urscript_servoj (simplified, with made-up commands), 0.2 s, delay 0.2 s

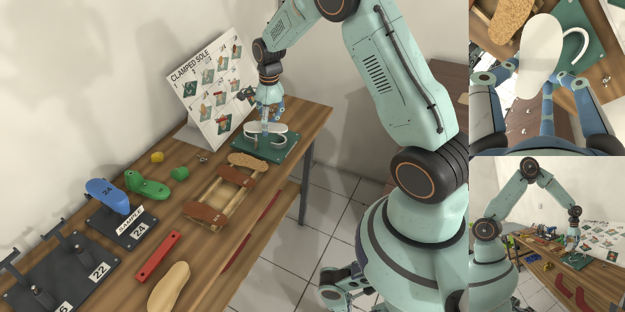R joints 44 29 101 9 44 43, 344 -353 116, 0 0 -100, -7 -100 0, 37, tips 0 -58 148, 9 7 146, -9 7 147. Torso joints 265. Base. Camera 221 534 801, 20 -70 -68, -98 -21 -7
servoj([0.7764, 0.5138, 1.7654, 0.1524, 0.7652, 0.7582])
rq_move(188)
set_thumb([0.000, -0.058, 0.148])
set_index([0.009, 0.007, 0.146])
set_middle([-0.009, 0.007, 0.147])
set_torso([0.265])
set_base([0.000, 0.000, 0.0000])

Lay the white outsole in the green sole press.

servoj([0.8366, 0.5422, 1.7200, 0.1454, 0.7844, 1.0288])
rq_move(214)
set_thumb([0.000, -0.052, 0.148])
set_index([0.009, 0.003, 0.146])
set_middle([-0.009, 0.003, 0.146])
set_base([0.000, 0.000, 0.0001])
